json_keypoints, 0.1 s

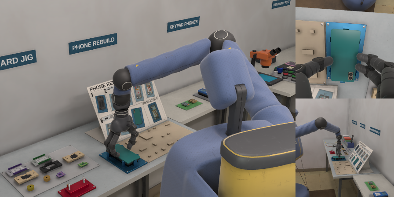R 701 113 47, 0 0 -100, -37 93 0, 58, tips 0 -41 167, 15 40 169, -15 40 169. Base. Camera -699 555 935, 85 -34 -40, -37 -93 1
{"arm": {"points": [701.1, 113.4, 166.9, 715.9, 77.1, 47.0, 687.0, 149.5, 46.8], "thumb": [0.0, -40.9, 166.6], "index": [15.2, 39.5, 168.8], "middle": [-15.2, 39.5, 169.0]}, "base": [0.0, 0.0, 0.000]}

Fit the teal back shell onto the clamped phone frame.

{"arm": {"points": [702.0, 108.7, 187.7, 718.0, 69.7, 67.8, 686.8, 147.6, 67.7], "thumb": [0.0, -45.9, 173.6], "index": [15.2, 44.6, 176.8], "middle": [-15.2, 44.5, 177.0]}, "base": [0.0, -0.1, 0.000]}
